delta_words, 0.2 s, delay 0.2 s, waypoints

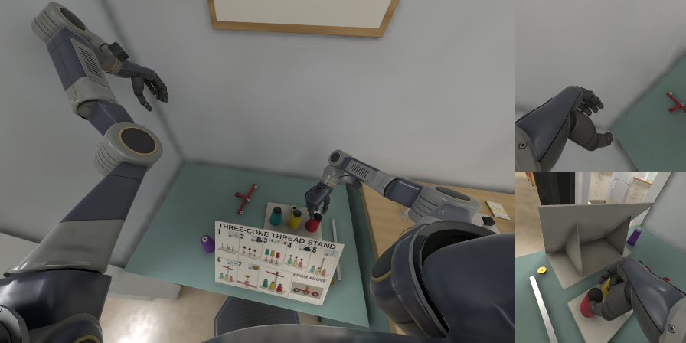R 252 664 301, 17 92 -34, -91 1 -41, 23, tips 15 20 124, 15 73 126, 7 44 74, -10 40 65, -21 39 59. L -337 306 538, 3 100 -5, -41 -3 -91, 50, tips 15 -15 124, 21 -79 126, 4 -79 125, -12 -80 122, -27 -82 109. Base. Camera 823, 0 78 62, 100 0 0

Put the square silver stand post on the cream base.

R right 5 up 49 away 1 tipaway 3 cw 6 open 1t500499500i500500500m500500500r500499501l500500500 L left 1 near 1 tipaway 0 open 1t500500500i500500500m500500500r500500500 B501500500
